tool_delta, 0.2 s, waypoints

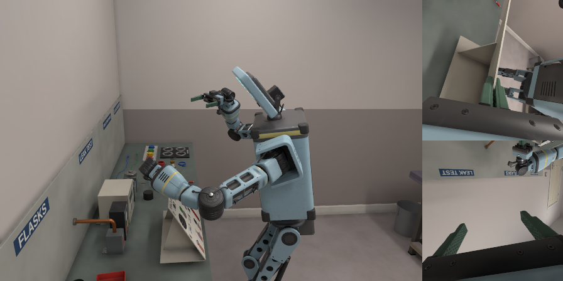R -49 380 1730, -72 7 -69, 69 10 -71, 110. L -164 700 1364, 36 72 60, 86 -51 9, 3. Base. Camera 1776, 1 32 95, 100 -2 0

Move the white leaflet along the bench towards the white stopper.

R499503501500500501500 L498500499500501500498 B487533500
